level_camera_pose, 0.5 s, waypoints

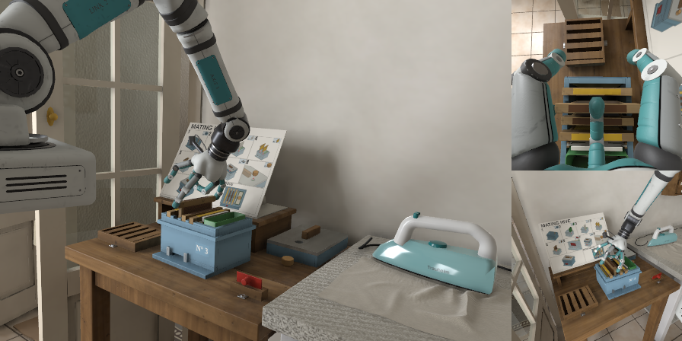R -168 249 1134, -47 82 34, 88 47 6, 107, tips 0 -80 147, 76 -24 147, 51 67 147, 12 -16 109, -77 -26 147. Base. Camera 1227, 1 15 99, 100 -5 0
R458562533453582534588547506107t500500500i500500500m500500500r500500500l500500500 B500500500

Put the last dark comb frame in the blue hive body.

R458569533454582534588547506092t500499500m490490503r500500501l513508503
